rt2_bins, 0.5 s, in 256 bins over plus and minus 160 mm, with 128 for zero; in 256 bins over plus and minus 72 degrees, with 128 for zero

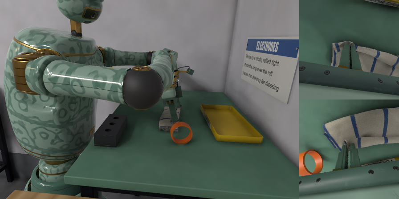R 503 -60 901, 25 -1 -97, 8 100 1, 7. L 526 97 901, 26 -2 -96, -8 -100 0, 2. Base. Camera 446 -752 1184, -5 95 -30, 100 6 3

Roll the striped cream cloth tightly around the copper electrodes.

0 128 125 126 128 128 128 195 127 131 126 128 127 128 195 128 128 128
